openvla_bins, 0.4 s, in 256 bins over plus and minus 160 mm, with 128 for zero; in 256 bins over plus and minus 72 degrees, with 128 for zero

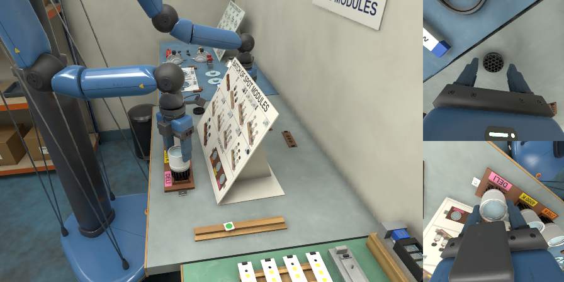R -94 32 861, 4 83 56, -76 -34 56, 58. L 140 -199 1311, 4 83 56, 82 29 -49, 64. Base. Camera 605, -4 -83 -56

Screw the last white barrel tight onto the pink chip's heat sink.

128 128 128 130 180 163 199 128 128 128 128 128 128 174 128 128 128
